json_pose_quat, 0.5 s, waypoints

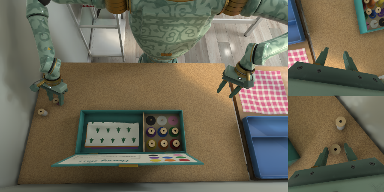R 410 -560 35, 42 -20 -89, -42 -91 1, 50. L 411 242 143, 34 -17 -93, -43 -90 1, 48. Base. Camera 706 -149 842, -37 3 -93, 1 100 3
{"right": {"position": [0.410, -0.560, 0.035], "rotation": [0.057, 0.949, -0.205, 0.233], "gripper": 0.050}, "left": {"position": [0.411, 0.242, 0.143], "rotation": [0.046, 0.957, -0.216, 0.188], "gripper": 0.048}, "base": [0.000, 0.000, 0.000]}

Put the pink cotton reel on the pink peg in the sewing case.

{"right": {"position": [0.409, -0.561, 0.035], "rotation": [0.053, 0.949, -0.207, 0.233], "gripper": 0.036}, "left": {"position": [0.411, 0.243, 0.143]}}
